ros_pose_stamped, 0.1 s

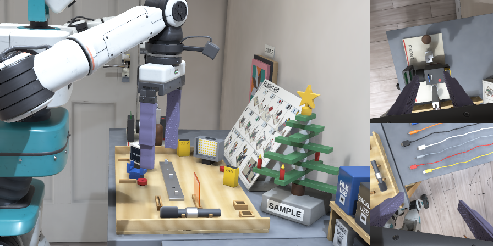R 330 -389 253, 0 0 -100, -42 -91 0, 128. L 423 591 208, 1 0 -100, 100 -3 1, 58. Base. Camera 219 -1315 535, 16 96 -24, 99 -15 5
right_pose: {position: {x: 0.3295, y: -0.3889, z: 0.2525}, orientation: {x: 0.976, y: -0.216, z: 0.000, w: 0.001}}
right_gripper: {position: 0.1280}
left_pose: {position: {x: 0.4231, y: 0.5909, z: 0.2076}, orientation: {x: 0.718, y: 0.696, z: 0.002, w: 0.004}}
left_gripper: {position: 0.0576}
base: {forward: 0.0000, left: 0.0000, turn_left: 0.000}

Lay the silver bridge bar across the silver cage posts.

right_pose: {position: {x: 0.3295, y: -0.3890, z: 0.2525}, orientation: {x: 0.976, y: -0.216, z: 0.000, w: 0.000}}
left_pose: {position: {x: 0.4237, y: 0.5362, z: 0.2096}, orientation: {x: 0.718, y: 0.696, z: -0.001, w: 0.003}}
left_gripper: {position: 0.0654}
